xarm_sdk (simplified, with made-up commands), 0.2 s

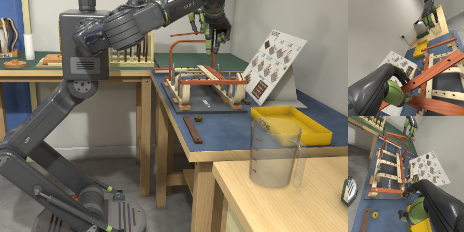R 435 -312 1081, 0 0 -100, 49 87 0, 36, tips 15 21 124, 24 73 125, 6 73 125, -10 40 66, -21 39 60. L 496 133 1099, 14 -19 -97, -56 80 -24, 21, tips 15 -29 124, 24 -65 125, 6 -65 125, -10 -43 56, -22 -42 51. Base. Camera 120 -1477 1264, 16 93 -33, 99 -16 4
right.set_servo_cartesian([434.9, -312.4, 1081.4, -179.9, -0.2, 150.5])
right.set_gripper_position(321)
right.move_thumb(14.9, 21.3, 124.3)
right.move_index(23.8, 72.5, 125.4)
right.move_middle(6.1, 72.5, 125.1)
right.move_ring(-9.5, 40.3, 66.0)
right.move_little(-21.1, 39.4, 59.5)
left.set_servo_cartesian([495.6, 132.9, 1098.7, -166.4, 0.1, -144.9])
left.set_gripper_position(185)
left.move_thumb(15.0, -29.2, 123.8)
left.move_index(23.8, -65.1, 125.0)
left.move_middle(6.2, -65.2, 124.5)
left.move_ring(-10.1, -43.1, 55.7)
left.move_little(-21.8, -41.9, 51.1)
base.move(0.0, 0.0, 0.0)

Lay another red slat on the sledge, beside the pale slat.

right.set_servo_cartesian([434.5, -312.1, 1081.8, -180.0, -0.2, 150.5])
right.set_gripper_position(322)
right.move_thumb(15.0, 21.4, 124.3)
right.move_index(23.7, 73.0, 125.5)
right.move_middle(6.1, 73.0, 125.1)
right.move_little(-20.9, 39.4, 59.7)
left.set_servo_cartesian([496.1, 76.0, 1095.1, -163.8, 0.2, -135.4])
left.set_gripper_position(55)
left.move_thumb(16.8, -45.9, 118.5)
left.move_index(22.6, -56.6, 122.4)
left.move_middle(6.0, -57.0, 121.6)
left.move_ring(-10.2, -43.4, 55.4)
left.move_little(-21.0, -41.0, 51.9)
base.move(0.1, 0.0, 0.0)
